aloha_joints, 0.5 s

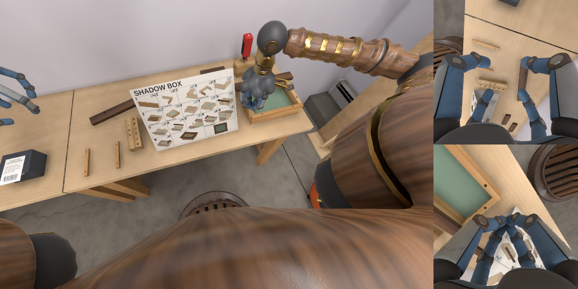R joints 69 82 -92 134 83 -93 -32, 495 -280 173, 0 1 -100, -11 99 1, 2, tips 0 -11 179, 12 0 178, 0 11 179, -10 0 179. L joints 80 98 -85 105 99 -92 -92, 595 530 304, 0 0 -100, 46 89 0, 88, tips 0 54 179, 53 0 179, 0 -54 179, -54 0 179. Torso joints 321. Base. Camera 94 -15 743, 41 -11 -91, -26 -97 0
[1.392, 1.708, -1.487, 1.825, 1.722, -1.610, -1.602, 0.45, 0.000, 0.054, 0.179, 0.053, 0.000, 0.179, 0.000, -0.054, 0.179, -0.054, 0.000, 0.179, 1.201, 1.432, -1.612, 2.333, 1.446, -1.629, -0.551, 0.01, 0.000, -0.011, 0.179, 0.012, 0.000, 0.178, 0.000, 0.011, 0.179, -0.010, 0.000, 0.179, 0.321, 0.000, 0.000, 0.000]

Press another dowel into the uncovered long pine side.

[1.390, 1.709, -1.488, 1.822, 1.722, -1.611, -1.602, 0.45, 0.000, 0.054, 0.179, 0.053, 0.000, 0.179, 0.000, -0.054, 0.179, -0.053, 0.000, 0.179, 1.362, 1.415, -1.680, 2.267, 1.383, -1.581, -0.679, 0.00, 0.000, -0.002, 0.174, 0.001, 0.000, 0.172, 0.000, -0.001, 0.173, 0.001, 0.000, 0.172, 0.321, 0.000, 0.000, 0.000]
